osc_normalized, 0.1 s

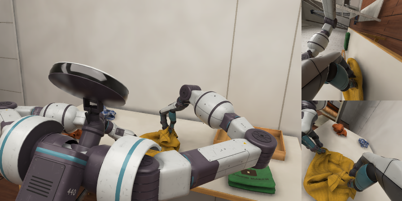R 781 -52 908, 1 -1 -100, 31 95 -1, 0, tips 21 45 154, 30 66 155, 5 64 156. L 620 76 856, 72 -4 -70, -3 99 -10, 0, tips 21 -43 155, 29 -63 155, 5 -63 155. Base. Camera -501 -500 1487, 88 38 -30, 40 -91 3

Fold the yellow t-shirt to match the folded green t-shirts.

[0.048, -0.025, 0.060, 0.001, -0.014, -0.007, 1.00, 0.000, 0.000, 0.000, 0.000, 0.000, 0.000, 0.000, 0.000, 0.000, 0.000, 0.000, 0.000, 0.000, 0.000, 0.000, 1.00, 0.000, 0.000, 0.000, 0.000, 0.000, 0.000, 0.000, 0.000, 0.000, 0.000, 0.000, 0.000]
